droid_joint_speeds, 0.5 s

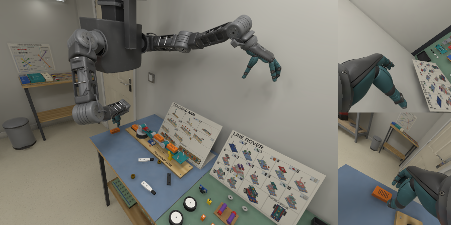R joints 33 26 -118 112 53 -54 -64, -24 -32 923, 0 0 -100, -94 34 0, 45, tips 15 17 124, 24 77 125, 6 77 125, -10 40 66. L joints 95 -7 -63 27 34 -73 28, 790 54 1452, 14 25 -96, -99 2 -14, 96, tips 15 12 123, 21 -106 124, 4 -106 125, -13 -107 122. Torso joints 624. Base. Camera 771 -719 1591, -40 78 -47, 86 50 10

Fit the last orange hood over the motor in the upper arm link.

[0.00, -0.01, -0.01, -0.01, 0.01, 0.00, -0.03, 0.53, 0.000, 0.000, 0.000, 0.000, 0.000, 0.000, 0.000, 0.000, 0.000, 0.000, 0.000, 0.000, 0.00, 0.00, 0.00, 0.00, 0.00, 0.00, 0.00, 0.00, 0.000, 0.000, 0.000, 0.000, 0.000, 0.000, 0.000, 0.000, 0.000, 0.000, 0.000, 0.000, 0.000, 0.000, 0.000, 0.000]
